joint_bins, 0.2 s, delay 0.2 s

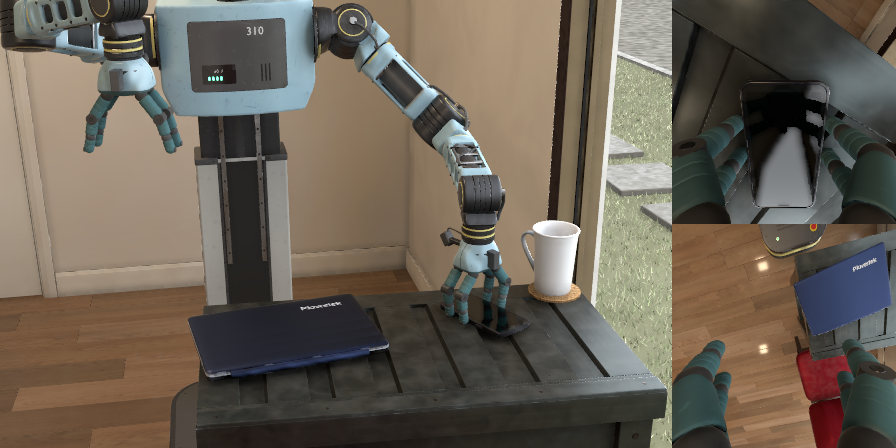R joints 108 35 -93 76 -77 101 147, 543 -191 376, 0 0 -100, 26 97 0, 112, tips 19 -66 131, 19 66 131, -19 66 131, -19 -66 131. L joints 30 40 -30 67 48 -84 -57, 505 394 14, 0 0 -100, -46 89 0, 77, tips 19 46 132, 19 -46 131, -19 -46 131, -19 47 131. Torso joints 713. Camera 1967 -73 752, -93 13 -35, 15 99 -2

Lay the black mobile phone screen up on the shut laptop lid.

128 129 128 129 128 128 128 255 128 128 128 128 128 128 128 128 128 128 128 128 128 134 131 142 131 117 133 136 128 128 128 128 128 128 128 128 128 128 128 128 128
